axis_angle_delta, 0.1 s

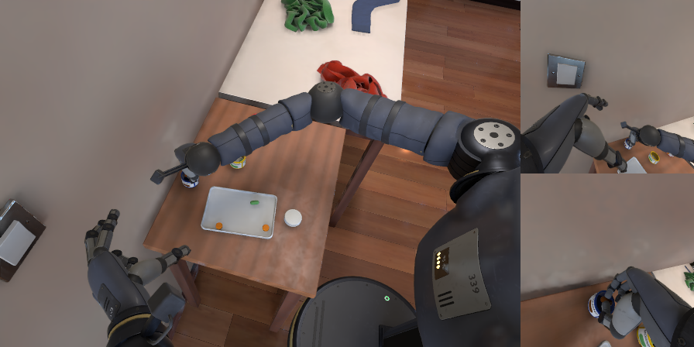R 678 -242 835, 0 0 -100, 65 -76 0, 0, tips 18 34 107, 19 54 108, 7 44 66, -10 41 59, -21 40 53. L 609 58 1144, -4 -83 -55, -97 15 -17, 96, tips 15 12 123, 24 -105 124, 6 -106 125, -10 -40 66, -22 -39 60. Base. Camera 431 221 1628, 6 -54 -84, -98 -20 6

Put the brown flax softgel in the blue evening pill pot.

right position: 0.0 0.0 0.1; rotation: -0.02 0.02 1.00 0.4; gripper: 0.3; thumb: 0.0 -0.3 0.0; index: 0.0 0.3 0.0; middle: 0.0 0.0 0.0; ring: 0.0 0.0 0.0; little: 0.1 0.0 0.0
left position: 0.0 0.0 0.0; thumb: 0.0 0.0 0.0; index: 0.0 0.0 0.0; middle: 0.0 0.0 0.0; ring: 0.0 0.0 0.1; little: 0.0 0.0 0.0
base: 0.0 0.0 0.0
